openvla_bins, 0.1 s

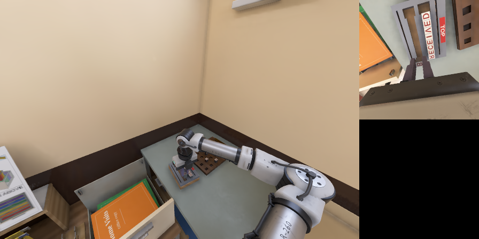R 25 272 615, 0 87 50, 88 -23 41, 17. Base. Camera 1425, 0 -87 -49

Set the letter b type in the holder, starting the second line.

128 130 129 127 129 128 0 128 128 128
